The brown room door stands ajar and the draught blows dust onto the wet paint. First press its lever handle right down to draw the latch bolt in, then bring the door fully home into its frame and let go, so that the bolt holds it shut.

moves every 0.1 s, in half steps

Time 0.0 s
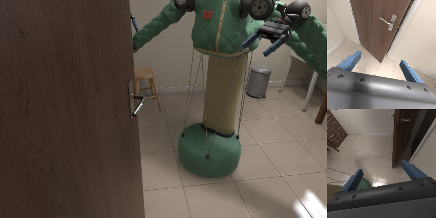C531 R450569571538560430413496450110e437624699 L585565470424557468462502593110e718615514

R501498502 L501498502
L490500495503498501500
L472502484507496503500
L451506474511494503500
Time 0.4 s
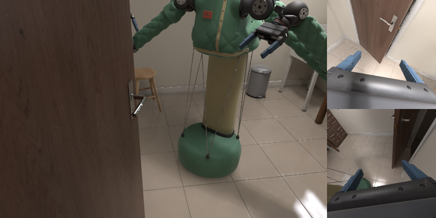C531 R450569571537560430413496450110e437624699 L580566467424557468460498592110e717614511

L433508463515490505495
L419510456518488506500
R500498504 L414512454519488507495e417508436
L413512453520486506500e401524441
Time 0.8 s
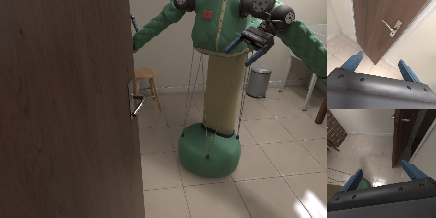C531 R450569570538561430413496450110e437623699 L565569458425558469454486588100e705611498

L412512455521486508493e393532451
R502496503 L411512454521486508500e388534458
L410514452521486508492e385536465
L410514452524484509500e384534470
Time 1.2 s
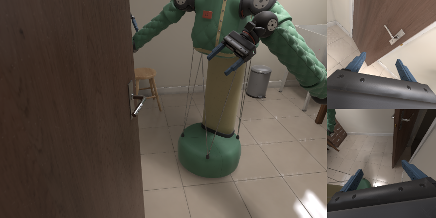C531 R450569571537561430413496451110e437623699 L543573445425559471445468577085e683617488

L411516454524484509491e385532476
L414516454524484509500e389528483
L414516454524484509491e389524488
L415516456526484508500e390522492
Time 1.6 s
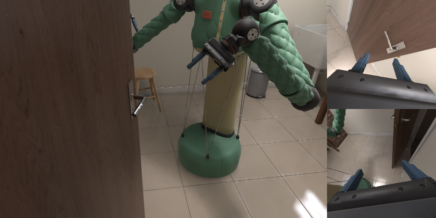C531 R449569571537560430413496451110e437623699 L526577436424560473440453565067e660623483

L416518458527482509492
L419520460528480511500
L422522464528480511494
L431522467527482509500
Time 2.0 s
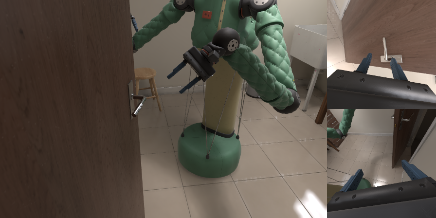C531 R449569571538560430413496450110e437623699 L506582426423560476436435542053e639627483

L436522471529482508497
L446524477527482509500
L454522481524484509500
L469516488519486507500
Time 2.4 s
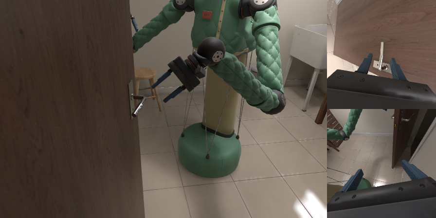C531 R449569571538560430413496450110e437623699 L494587420422559478437425521050e625629485

L480512494515490505500
L491508496509494504500
hold
hold
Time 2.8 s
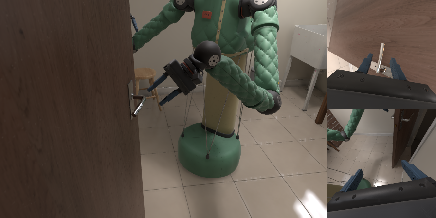C531 R449569571538560430413496450110e437623699 L491589420422559478438423514050e621630487

L503496501
hold
L503496501
L505494501
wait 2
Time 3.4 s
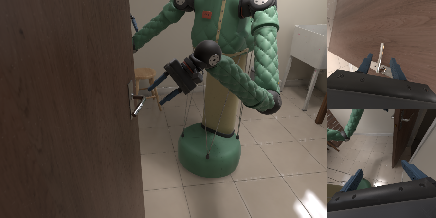C531 R449569571538560430413496450110e437623699 L492589420422559478438423514050e621630487

hold
L485510498
L466524495
L448538492
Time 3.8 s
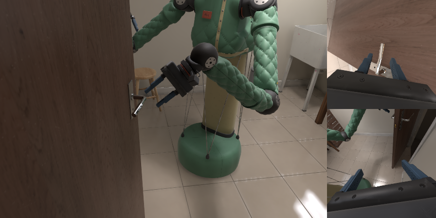C531 R450569571538560430413496450110e437623699 L489591420422559478438423514050e618630487

L440548490e446504514
L443544490
L454534490500500500460
L471520494500500500460
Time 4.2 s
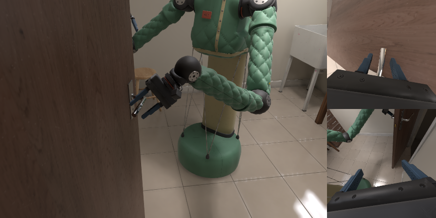C531 R449569571538560430413496450110e437623699 L476601417422559479438423514050e609631490

L485512498500498500460
L495504499498498501477
hold
hold
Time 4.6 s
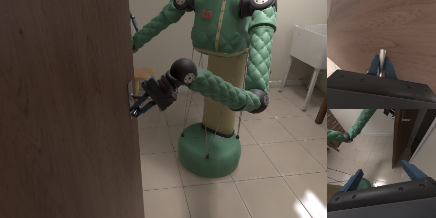C531 R450569571537560430413496450110e437623699 L473602416422559478438423513017e607631490

L501504497500502500500
hold
L501504497498502501500
hold
hold
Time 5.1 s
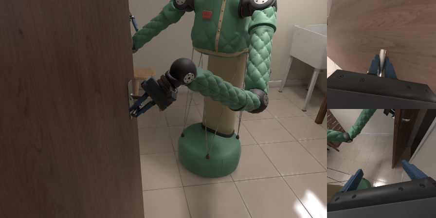C531 R449569571538560430413496450110e437623699 L473602416422559478438423512016e607631490

L501514502509502499500
L502526503521502496500
L502538508531502493500
L503542512533502492500
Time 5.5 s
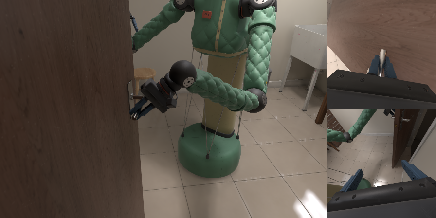C531 R449569571538560430413496450110e437623699 L473606417424564489435424498016e605630490

L503544517534504491500
L505546520534504491500
R503496501 L506544525534502491500
L506544529534502491500
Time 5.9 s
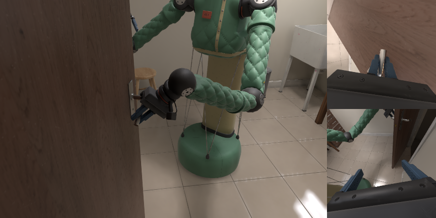C531 R449569571538560430413496450110e437623699 L474612420427569506432430480017e602628489

L505540532531504490500e472504512
L506536534528504492500
L504530533522504494500
L504524530516504495500
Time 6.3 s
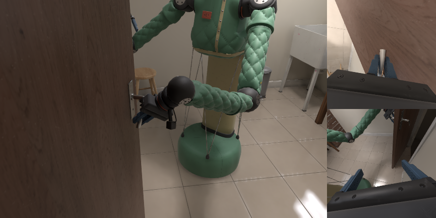C531 R449569571538560430413496450110e437623699 L475616424431569522428440464017e598629491

L503518524508504498500
hold
hold
L485520525499500498500
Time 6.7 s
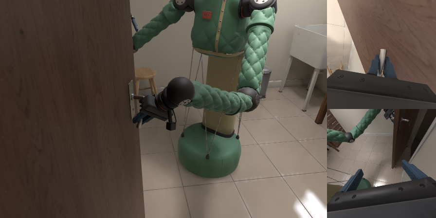C531 R449569571538560430413496451110e437624699 L475616424432569524428442462017e597628491

L468518531499498498500
L447518532498496501500
L434518533498492501500
L418518534498488501500e441498526
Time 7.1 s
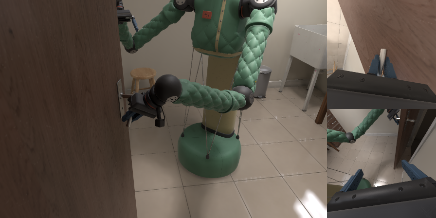C531 R449569571538560430413496450110e437624699 L462617427430569519431442457016e591627492

L406516534497486499500e432492530
R503498501 L399516531497486499500e428486528
L402516527498486501500e428480525
L404516523498486501500e430476524
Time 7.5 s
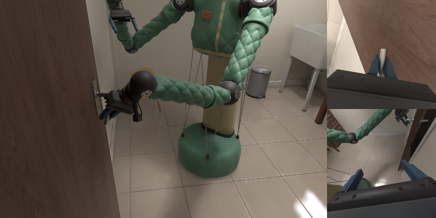C531 R449569571538560430413496450110e437623699 L441617430429569510437442448016e576623496

L411516519498486501500e432472523
L422516515497488499500e439472519
L436516514497492499500e447472516
L453516512497494499500
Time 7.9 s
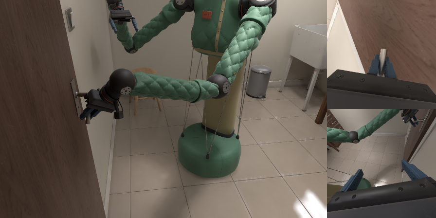C531 R449569571538560430413496450110e437623699 L424617430428569503442442443016e563616499

L467516511497496499500
R504496500 L477516512498498501500
L481516511498498501500
L481516511497498499500
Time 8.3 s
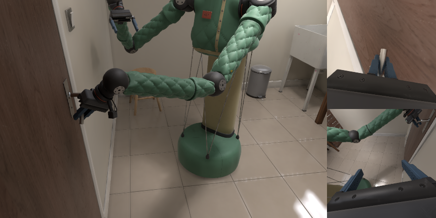C531 R450569571537560430413496450110e437623699 L419617430428569501444442440016e559613500

L481516511
L484516512497500499500
L488516512
L488516512
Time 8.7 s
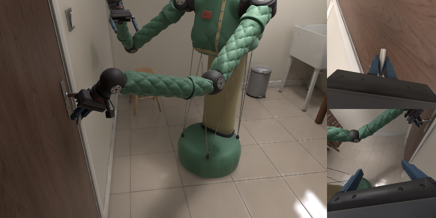C531 R450569571538560430413496450110e437623699 L417617430428569499445442440016e557611500

hold
L490516511
hold
L490514511497500499500
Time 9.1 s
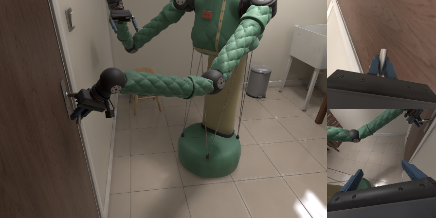C531 R450569571538560430413496451110e437623699 L417617430428569499445442440016e557611500

L494508501485502498500
L499498491470502497500
L501492486462502495500
L501490486462502495500e513492483
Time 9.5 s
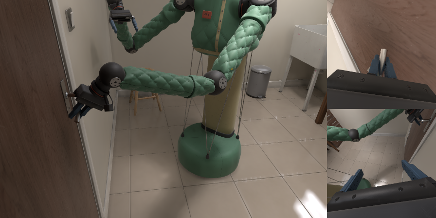C531 R449569571538560430413496451110e437623699 L417613426430570484443432453016e559611498

L501486486463502497500e519484470
R502498499 L501484486463502497500e525478464
L501482486463502497500e524474462
L502482487467502496500e520470464
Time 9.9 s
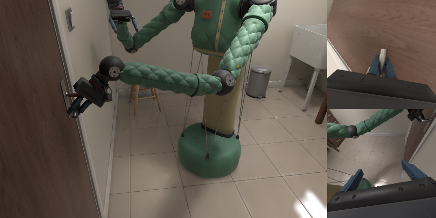C531 R449569571538560430413496450110e437623699 L417608423433565465440424473016e565607491

L500484488472502496500e515468467
L501486490477502497500e508476479
L499490491483502499500e502482487
L500492493486502499500e500480488
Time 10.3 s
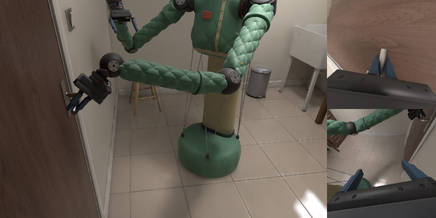C531 R449569571538560430413496450110e437623699 L417604422434561455438423486016e570603485

L500494493488502500500e500480488
L500496493493502500500e496480490
L500496493495502499500
L500492493493502500500
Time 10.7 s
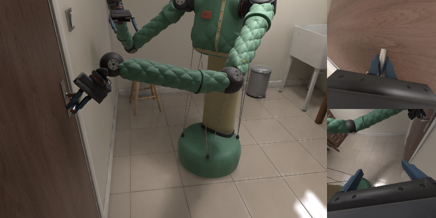C531 R449569571538560430413496450110e437623699 L417604422435559453438422488016e572600482

L500490493
L503488493
L509488495
L515488493
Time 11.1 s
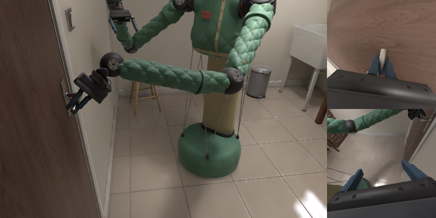C531 R449569571538560430413496450110e437623699 L418604422434559453438422489016e572601482

L516488495
hold
L511488495
R505496501
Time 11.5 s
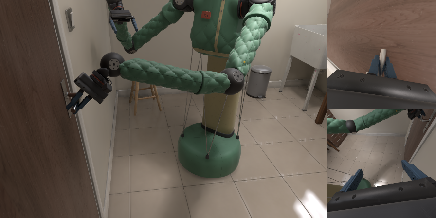C531 R449569571538560430413496450110e437623699 L418604422434559453438422489016e573601482

L511488495496500500512
L506490499497500499500
L504490502500502500534
L511488507
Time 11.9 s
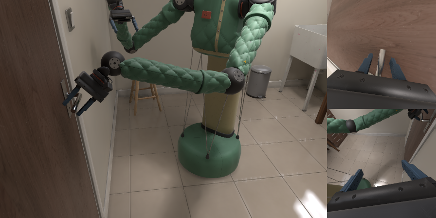C531 R450569571538560430413496450110e437623699 L419602422434559453438422489050e573601481

L521482508500500500527
R502498499 L538470509
R503498501 L553460514500500500539
L570454516
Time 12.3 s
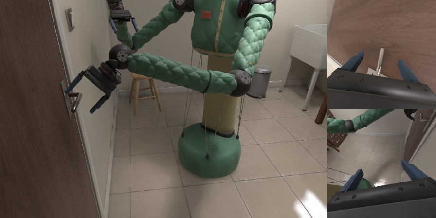C531 R449569571538560430413496451110e437623699 L427596425435559453438422489107e580602479

R504496500 L587450515
L593452514e567506475
L590460513e564504478
L574472514e552506485
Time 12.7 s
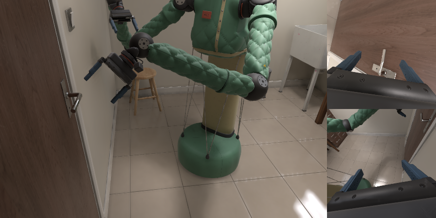C531 R450569571538560430413496450110e437623699 L446587428434559453438422489110e595604474

R501498502 L553480510
L529488506
hold
L503498501
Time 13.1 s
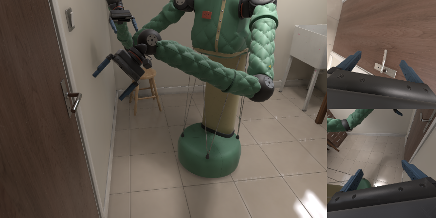C531 R449569571538560430413496450110e437623699 L451586429435559453438422489110e601605472

hold
hold
hold
L503496501
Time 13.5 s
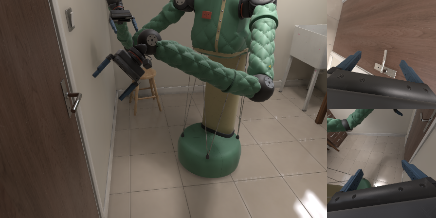C531 R449569571538560430413496450110e437623699 L451586429435559453438422489110e601605472

hold
hold
hold
hold
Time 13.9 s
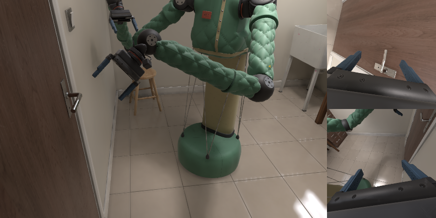C531 R449569571538560430413496450110e437623699 L451585429435559453438422489110e601605472

done
